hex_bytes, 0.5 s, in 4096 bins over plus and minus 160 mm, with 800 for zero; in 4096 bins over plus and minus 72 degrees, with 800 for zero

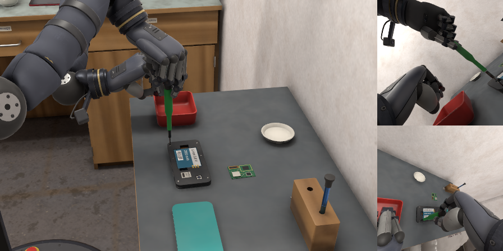R -43 469 824, 1 100 -10, 93 -4 -37, 2, tips 16 35 124, 16 59 125, 6 45 63, -10 43 56, -22 42 50. L -41 527 938, 85 49 19, -51 86 6, 0, tips 21 -44 80, 18 -48 125, 6 -43 74, -10 -40 67, -22 -39 60. Base. Camera 1489, 0 56 83, 100 1 0

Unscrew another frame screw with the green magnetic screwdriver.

8007FF8027B3820452FFF7F18027FF800800800800800800800800800800800800800800800800800800FFF800800800800800800800800800800800800800800800800800800
